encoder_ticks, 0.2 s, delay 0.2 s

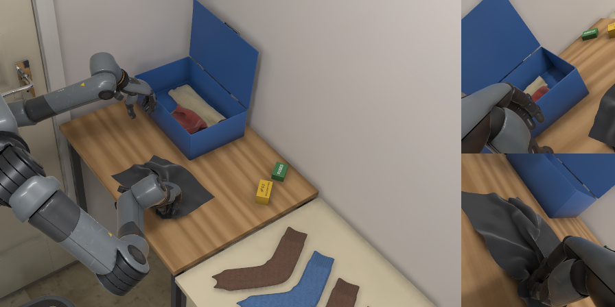R joints 29 49 -73 104 14 -40 50, 492 -79 817, 1 -1 -100, 83 56 0, 0, tips 16 43 123, 24 50 125, 6 47 124, -13 48 121. L joints 8 16 -17 112 4 -80 24, 561 199 958, -1 0 -100, -100 0 1, 35, tips 17 -21 124, 26 -72 124, 6 -72 125, -15 -72 121. Torso joints 761. Base. Camera -67 -1134 2242, 42 57 -70, 84 -54 7
2381,2603,1215,3231,2204,1594,2617,0,16,43,123,24,50,125,6,47,124,-13,48,121,2138,2232,1852,3317,2095,1143,2324,35,17,-21,124,26,-72,124,6,-72,125,-15,-72,121,761,0,0,2048

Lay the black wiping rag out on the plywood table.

2387,2625,1220,3260,2221,1584,2613,28,17,19,124,26,75,125,6,77,126,-16,79,123,2138,2232,1853,3318,2095,1143,2324,35,17,-20,123,26,-73,124,6,-73,124,-14,-72,121,761,0,0,2048
